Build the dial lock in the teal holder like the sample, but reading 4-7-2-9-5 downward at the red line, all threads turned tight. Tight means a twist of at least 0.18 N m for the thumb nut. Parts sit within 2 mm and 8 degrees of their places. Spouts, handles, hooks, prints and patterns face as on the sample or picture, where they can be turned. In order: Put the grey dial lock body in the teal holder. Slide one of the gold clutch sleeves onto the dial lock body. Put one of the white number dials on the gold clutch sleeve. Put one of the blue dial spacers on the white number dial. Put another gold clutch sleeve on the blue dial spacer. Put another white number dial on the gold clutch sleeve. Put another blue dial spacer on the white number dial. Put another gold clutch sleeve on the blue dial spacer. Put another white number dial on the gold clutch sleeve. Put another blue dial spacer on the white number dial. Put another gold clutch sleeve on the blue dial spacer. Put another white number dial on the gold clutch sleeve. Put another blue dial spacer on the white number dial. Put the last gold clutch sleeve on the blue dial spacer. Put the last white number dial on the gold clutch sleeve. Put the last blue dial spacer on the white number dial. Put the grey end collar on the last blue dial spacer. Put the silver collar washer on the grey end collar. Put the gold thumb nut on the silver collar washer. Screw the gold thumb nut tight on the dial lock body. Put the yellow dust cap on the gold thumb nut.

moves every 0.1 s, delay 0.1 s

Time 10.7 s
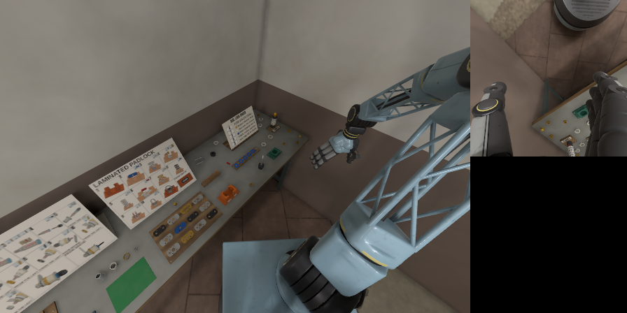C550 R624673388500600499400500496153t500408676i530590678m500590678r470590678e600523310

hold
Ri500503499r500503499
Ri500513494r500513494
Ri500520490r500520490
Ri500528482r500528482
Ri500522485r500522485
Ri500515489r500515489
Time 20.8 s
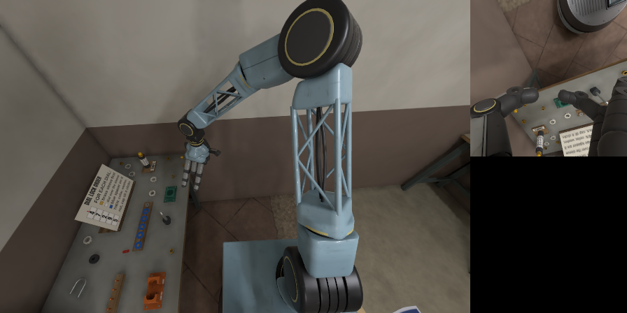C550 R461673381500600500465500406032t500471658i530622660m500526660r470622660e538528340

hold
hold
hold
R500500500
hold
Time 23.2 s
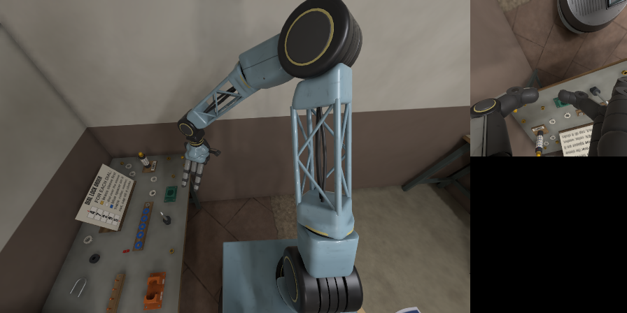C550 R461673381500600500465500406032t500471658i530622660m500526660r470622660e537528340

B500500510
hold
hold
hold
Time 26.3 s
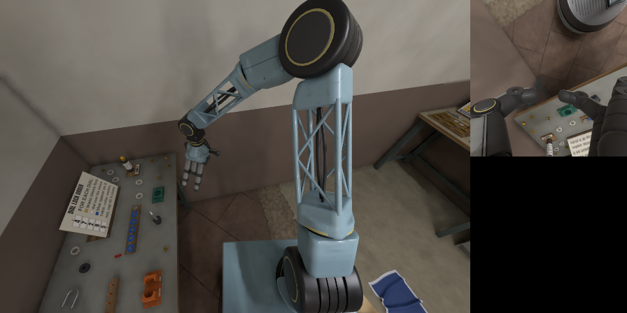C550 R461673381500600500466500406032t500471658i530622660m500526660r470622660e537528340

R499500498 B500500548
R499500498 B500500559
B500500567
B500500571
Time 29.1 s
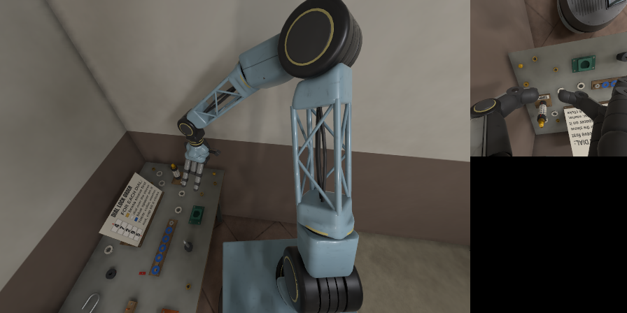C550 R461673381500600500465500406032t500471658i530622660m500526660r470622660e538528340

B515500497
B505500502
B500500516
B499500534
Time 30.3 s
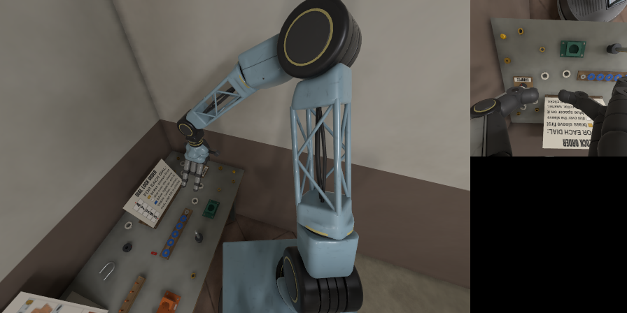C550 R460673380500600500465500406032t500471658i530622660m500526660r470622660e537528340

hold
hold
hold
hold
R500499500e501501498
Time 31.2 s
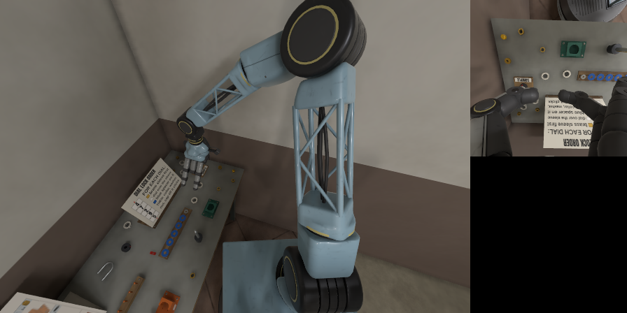C550 R460670381500600500466500406032t500471658i530622660m500526660r470622660e538526339

Re505511491
Re505512489
Re506513488
Re506514489
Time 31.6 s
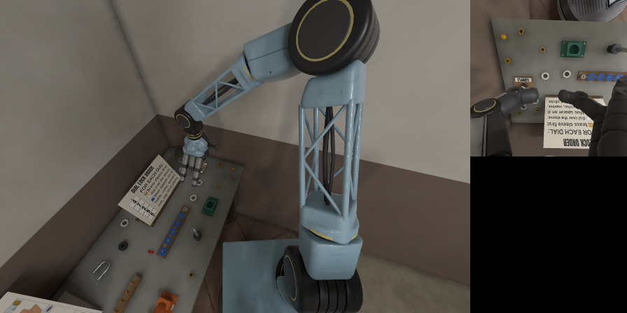C550 R461662381500600500466500406032t500471658i530622660m500526660r470622660e540523335

Re505514489
Re505514489
Re504514490
Re503513490
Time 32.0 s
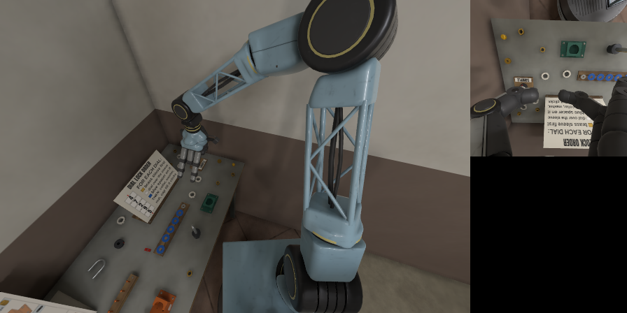C550 R461653381500600500465500406032t500471658i530622660m500526660r470622660e542519330

R500500499e503511492
Re502510494
Re502507496
R500501500
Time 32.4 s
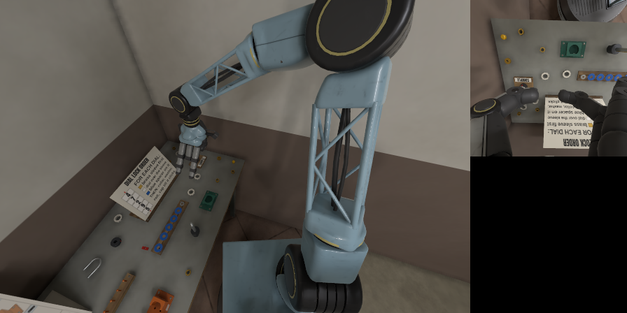C550 R461647380500600500465500406032t500471658i530622660m500526660r470622660e543518326

hold
hold
R500500500
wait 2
R499494490500508500500
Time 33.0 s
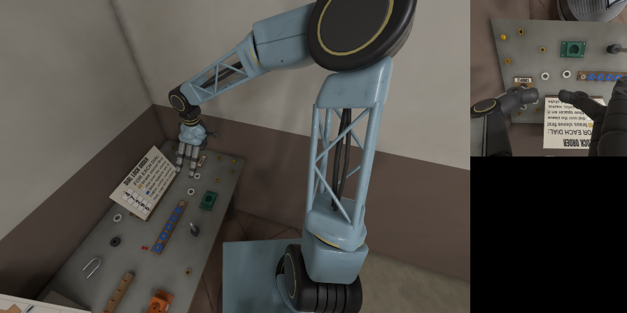C550 R461647381500600500465500406032t500471658i530622660m500526660r470622660e544518326

R498488479500517500500
R497489463500529500500
R497495453499539501500
R497499450498543501500
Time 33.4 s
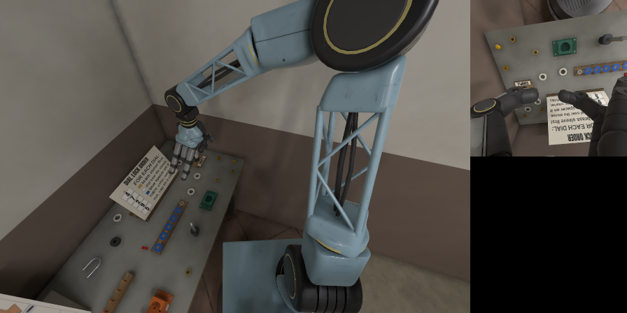C550 R460643373500600500445500417032t500471658i530622660m500526660r470622660e542514318

R497499453498543501500
R497500458499542501500
R497501460499542501500
R498501461499541501500
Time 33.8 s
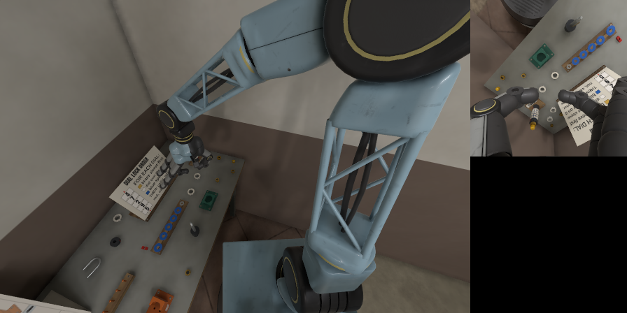C550 R458643353498600500407498464032t500471658i530622660m500526660r470622660e537507300

R498503463499540501500
R498505465499538501500
R497506466499537501500
R498508468499536501500
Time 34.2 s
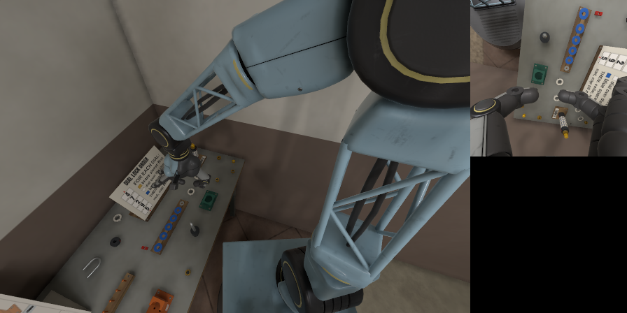C550 R457644338497600501402497521032t500471658i530622660m500526660r470622660e536504287

R498511470500534501500
R498513472500533500500
R498515473500532500500
R498519475500530501500
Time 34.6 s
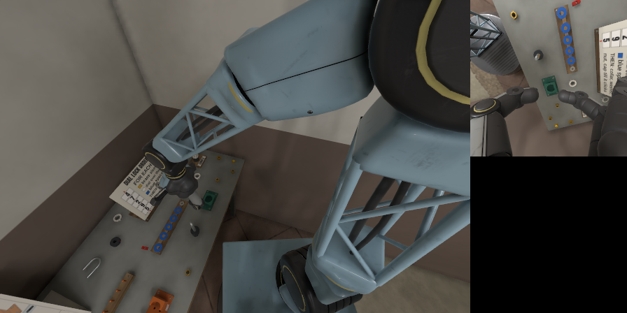C550 R455649324497600504429496570032t500471658i530622660m500526660r470622660e534503281

R498522478500528501500
R499524481500528501500
R498526484500528500500
R499531486500527500500
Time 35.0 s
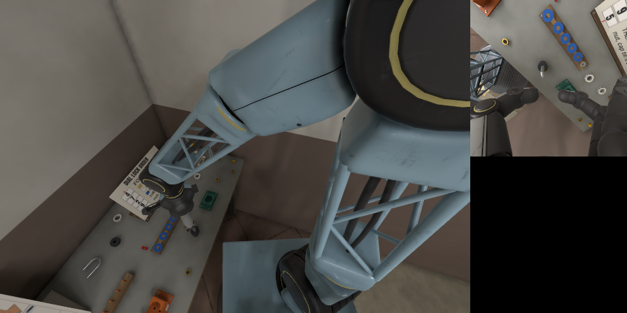C550 R455657316498600505458495591032t500471658i530622660m500526660r470622660e531504284

R499532491500524501500
R500526496500517501500e483510515
R501516498500509500500e490507510
R501507500
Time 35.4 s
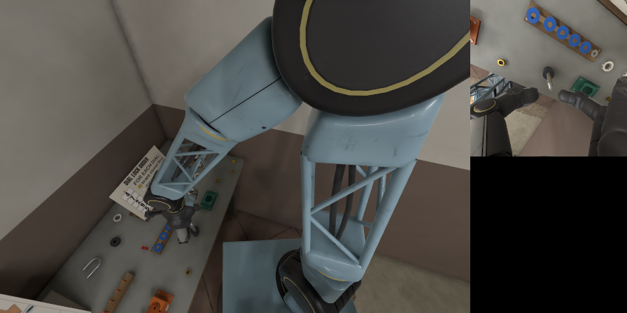C550 R454669312500600506490494599032t500471658i530622660m500526660r470622660e522507291

R500502500
hold
hold
R503505505500502500500t500502500i500503497m500498500r500503497
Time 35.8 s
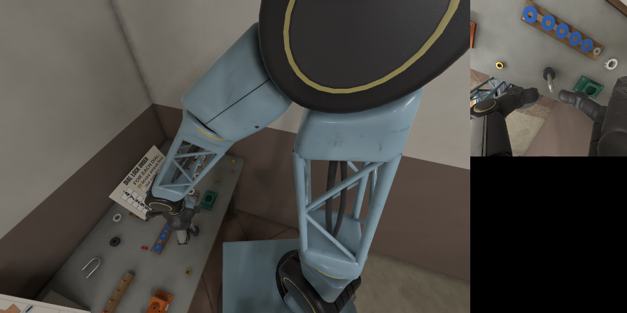C550 R454671312500600506493494600032t500471658i530622660m500526660r470622660e520508293

R506512509500504500500t500505500m500495500
R506521508500505500500
R503525503500504500500t500504500m500496500
R501524500501503500500t500499500m500499500
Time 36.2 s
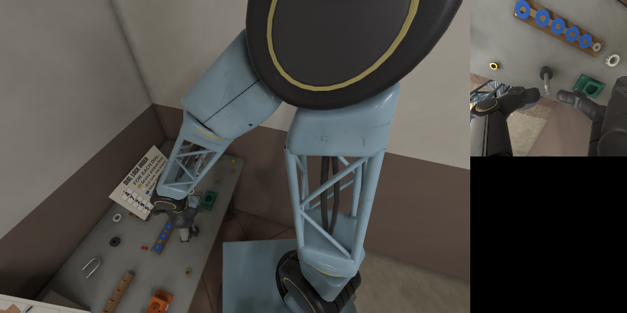C550 R456675314500600505497495600025t500474658i530621660m500523660r470621660e518509296

R500519500t500503498i500501499m500493497r500501499
R500513500t500501500i500504496m500499500r500504496
R500508500500500501500t500501499i500504496m500497499r500504496
R501504500t500504499i500501499m500494498r500501499
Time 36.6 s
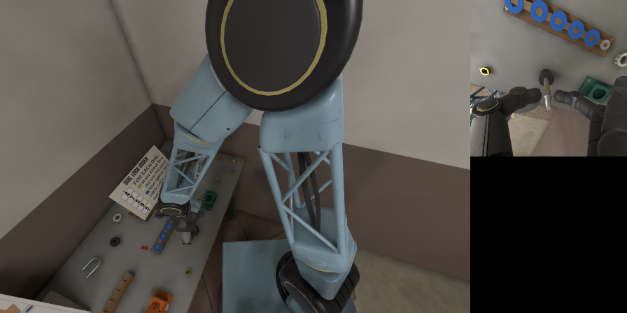C550 R456684314501600506500494600019t500476657i530620661m500518658r470620661e510513300

Rt500501500i500503497m500502501r500503497
Rt500500501i500503497r500503497
Rt500499501i500503497r500506494
Rt500501501i500507494m500499501
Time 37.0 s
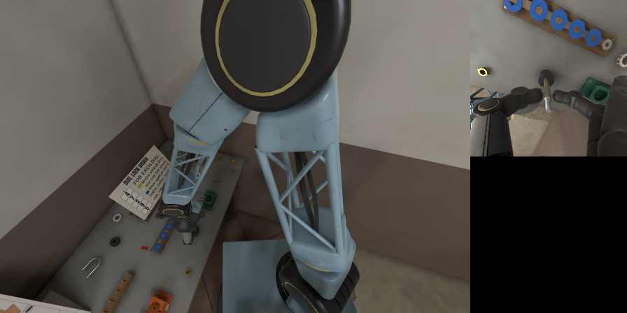C550 R456685314500600506500494600017t500478657i530618663m500518659r470618663e510513300

Rt500505500i500507494m500496500
Rt500506500
Rm500495500
Rt500499500m500496500
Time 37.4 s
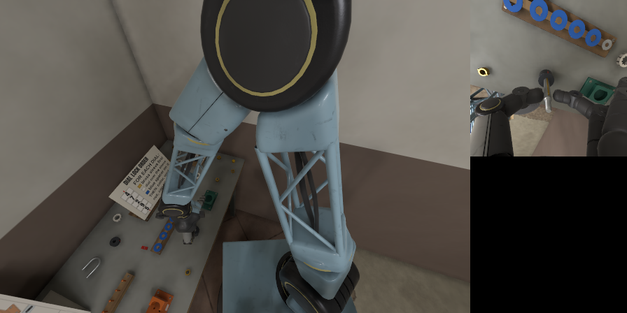C550 R456685314500600506500494600013t500481658i530624658m500517660r470619662e510513300

R500500500m500496500
Rt500500499m500499499
Rt500503498i500498502m500498498r500503497
Rt500506497i500493506m500496497r500499501
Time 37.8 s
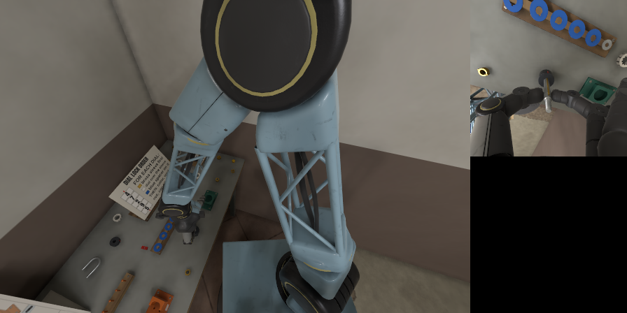C550 R456685314500600506500494600010t500480658i530625657m500513660r470619662e509513300

Rt500505498i500490508m500495497r500495504
R500498500t500505498i500491507m500494497r500494505
R500490500500495500500i500492506r500494505
R500480501500489500500i500492505r500494504
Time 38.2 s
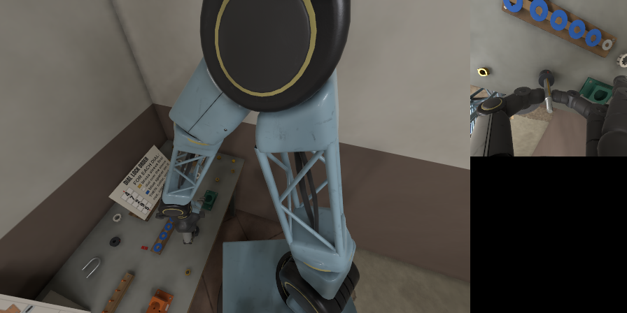C550 R456685314500600506500494600008t500483657i530616664m500514659r470615666e510513300

R502477505500479500500i500492505
R503478509500471500500i500492505r500496502
R504481512500466500500i500492505r500495503
R504485514500464500500i500492505r500495503
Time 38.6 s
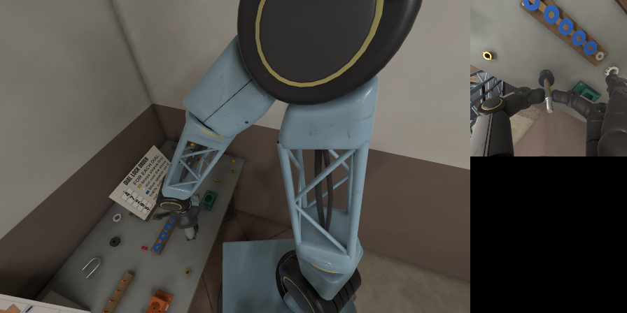C550 R457676316498600506473494596008t500483657i530607670m500513659r470608670e519510299

R505489516500463500500r500494503e521500514
R504491518500463499500e520502518
R504493518500462500500
R505495518500461500500m500493497r500496502
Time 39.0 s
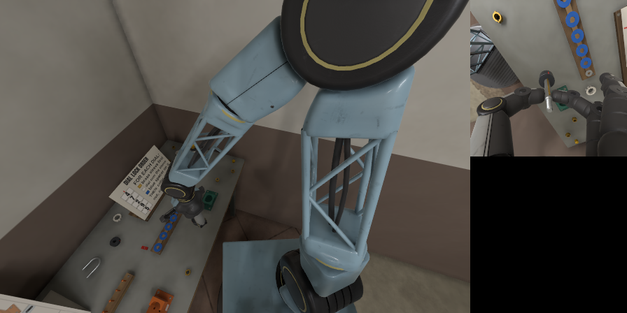C550 R458671322496600504428494570008t500483657i530599675m500513659r470601674e528509303

R505496519500460500500
R505497519500458500500
R505498519500457500500t500505498r500497501
R505498521500455500500e525515536
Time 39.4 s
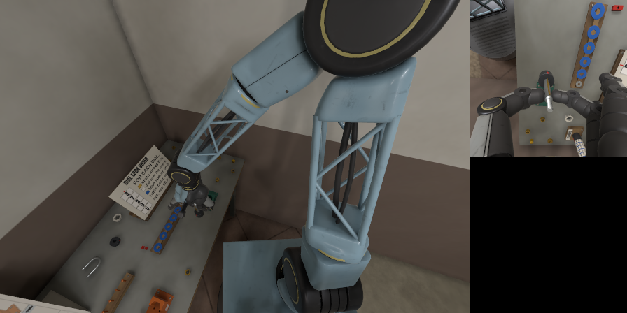C550 R460670330494600501402494519007t500483657i530599675m500513659r470598675e536512312

R505499521500454500500e527519540
R506500522500454500500e528523541
R505500522501454500500e527525540
R505500523501454500500
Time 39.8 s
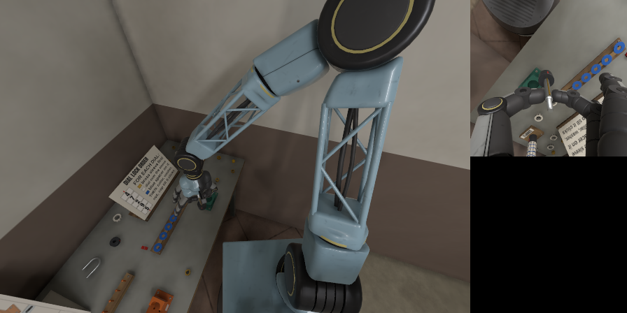C550 R462669338495600497411494455007t500483657i530599675m500513659r470595676e547519328

R505501524500454500500
R506503524500457500500
R505504522501463500500
R504506517501471500500
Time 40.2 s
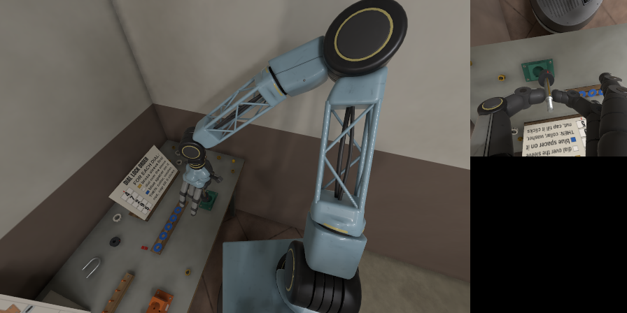C550 R465670348497600494457494410007t500483657i530599675m500513660r470595676e559531344

R502507510500480500500
R501507505500488500500
hold
hold
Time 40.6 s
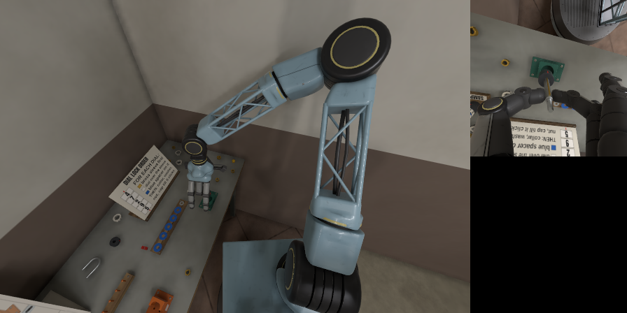C550 R466673353499600494487493401007t500483657i530599675m500513660r470595676e562539352

hold
R502503499501501504500
R504507498502503508500
R505509497502504511500e521499495
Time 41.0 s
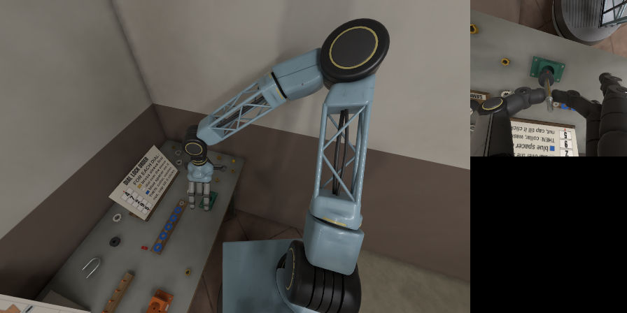C550 R466674353498600494488494401007t500483657i530599675m500513660r470595676e563539352

R505509497502503511500e521500495
R503507497501502509500e516499495
R503504497501502506500
hold
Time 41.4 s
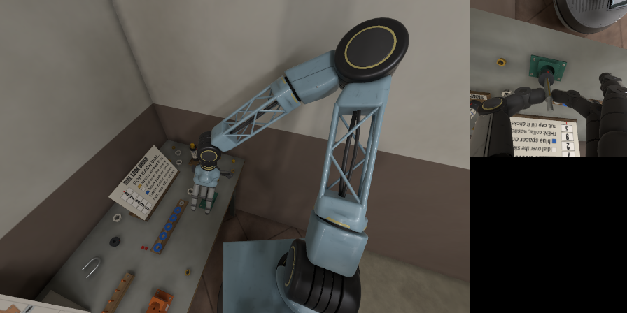C550 R467677352483599497484495401007t500483657i530599675m500513660r470595676e570538350

R501500500500500501500
hold
hold
hold
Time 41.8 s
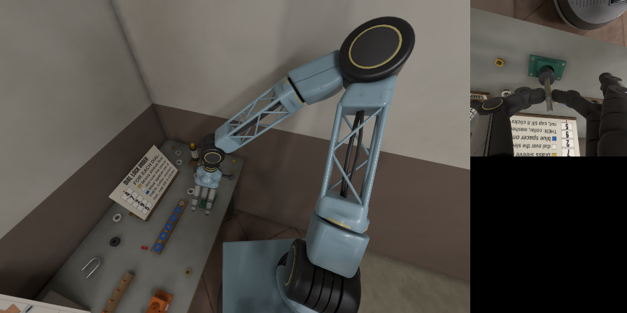C550 R468678352481598498484495401007t500483657i530599675m500513660r470595676e571538349

R499502500
R500504500
R501504499
R502501499
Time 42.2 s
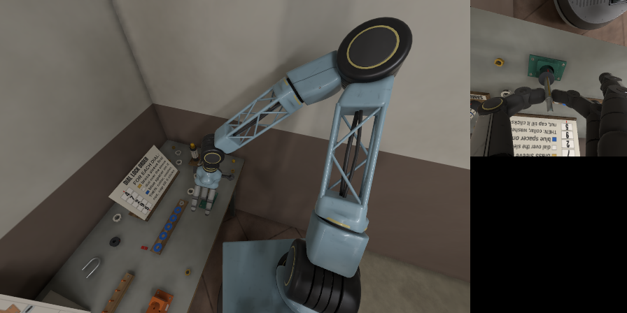C550 R468679352481598498484495401007t500483657i530599675m500513660r470595676e570538349

R504500499
R505500499
R503501499499500498500
R499501499498500495500
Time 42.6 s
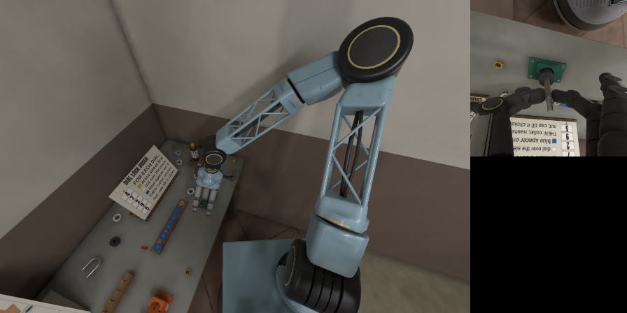C550 R469680351481598498484495402007t500483657i530599675m500513660r470595676e571538349

R496502501498500492500
R495502502497500491500
R494502501497500491500
R494503502497500491500
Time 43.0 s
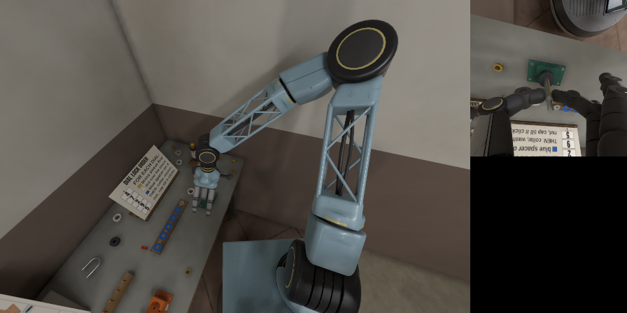C550 R468680352490599495483493402007t500483657i530599675m500513660r470595676e566540353

R495503501498500492500
R496504501
R498504501
hold
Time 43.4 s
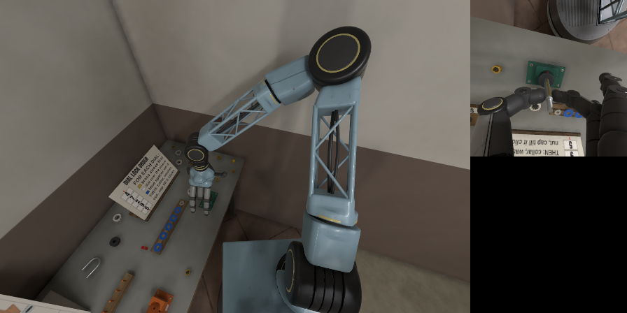C550 R466682352500600491482491402007t500483657i530599675m500513660r470595676e558544357

R500500500500500500500
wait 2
Rt500502499m500495498r500499500
R500501501t500501500m500499500r500499500
Rt500499500m500501500r500501500
Rr500501500
